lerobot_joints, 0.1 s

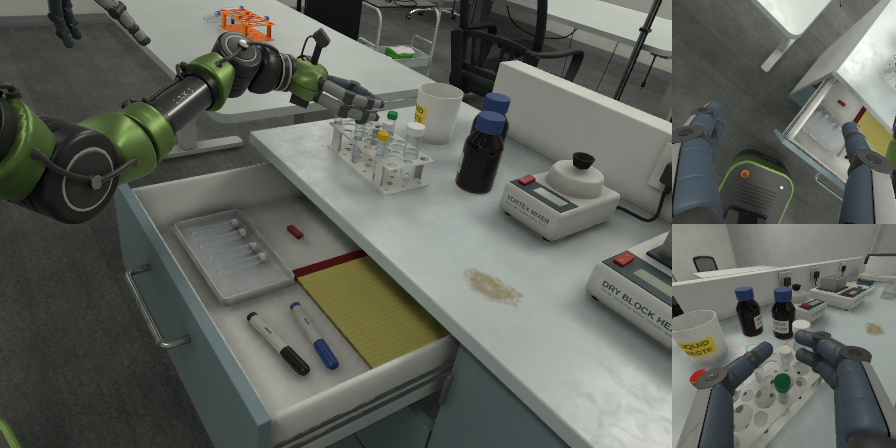R joints -22 39 62 -58 -41 154, 830 -128 263, 57 -79 -22, -80 -60 6, 24, tips 0 -21 145, 12 20 147, -12 20 147. L joints 9 18 136 44 -107 128, 544 212 319, 45 1 -89, 38 -91 18, 126, tips 0 75 145, 12 -74 147, -12 -74 147. Torso joints 388. Camera 159 -677 590, 62 56 -55, 71 -70 10
{"right_j1.pos": -21.9, "right_j2.pos": 38.6, "right_j3.pos": 61.8, "right_j4.pos": -58.3, "right_j5.pos": -41.3, "right_j6.pos": 154.3, "right_grip.pos": 19, "right_thumb_x.pos": 0.0, "right_thumb_y.pos": -21.0, "right_thumb_z.pos": 145.3, "right_index_x.pos": 11.5, "right_index_y.pos": 19.9, "right_index_z.pos": 146.5, "right_middle_x.pos": -11.5, "right_middle_y.pos": 19.9, "right_middle_z.pos": 146.5, "left_j1.pos": 8.9, "left_j2.pos": 18.0, "left_j3.pos": 135.5, "left_j4.pos": 43.7, "left_j5.pos": -106.8, "left_j6.pos": 128.0, "left_grip.pos": 100, "left_thumb_x.pos": 0.0, "left_thumb_y.pos": 75.2, "left_thumb_z.pos": 145.4, "left_index_x.pos": 11.5, "left_index_y.pos": -74.1, "left_index_z.pos": 146.5, "left_middle_x.pos": -11.5, "left_middle_y.pos": -74.1, "left_middle_z.pos": 146.5, "t1.pos": 387.6}

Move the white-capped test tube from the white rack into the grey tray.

{"right_j1.pos": -20.5, "right_j2.pos": 39.3, "right_j3.pos": 56.3, "right_j4.pos": -62.0, "right_j5.pos": -37.6, "right_j6.pos": 159.5, "right_grip.pos": 19, "right_thumb_x.pos": 0.0, "right_thumb_y.pos": -21.3, "right_thumb_z.pos": 145.4, "right_index_x.pos": 11.5, "right_index_y.pos": 20.4, "right_index_z.pos": 146.1, "right_middle_x.pos": -11.5, "right_middle_y.pos": 20.4, "right_middle_z.pos": 146.1, "left_j1.pos": 8.9, "left_j2.pos": 18.0, "left_j3.pos": 135.6, "left_j4.pos": 43.7, "left_j5.pos": -106.8, "left_j6.pos": 128.0, "left_grip.pos": 100, "left_thumb_x.pos": 0.0, "left_thumb_y.pos": 75.2, "left_thumb_z.pos": 145.4, "left_index_x.pos": 11.5, "left_index_y.pos": -74.1, "left_index_z.pos": 146.5, "left_middle_x.pos": -11.5, "left_middle_y.pos": -74.1, "left_middle_z.pos": 146.5, "t1.pos": 387.6}
